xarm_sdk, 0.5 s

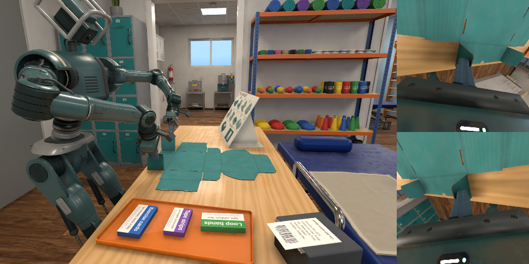R 404 -142 67, 0 49 -87, 0 -87 -49, 0. L 404 132 68, 0 -49 -87, -1 -87 49, 0. Base. Camera 656 -975 386, -10 96 -25, 100 10 -1
right.set_servo_cartesian([403.8, -141.6, 67.3, -150.4, -0.1, 0.0])
right.set_gripper_position(0)
left.set_servo_cartesian([404.4, 131.8, 67.8, 150.4, 0.0, -0.3])
left.set_gripper_position(0)
base.move(0.0, 0.0, 0.0)

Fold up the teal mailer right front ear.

right.set_servo_cartesian([403.6, -90.4, 42.3, -145.0, -0.1, 0.0])
right.set_gripper_position(2)
left.set_servo_cartesian([403.6, 80.4, 42.0, 144.7, -0.1, -0.3])
base.move(0.1, 0.0, 0.0)
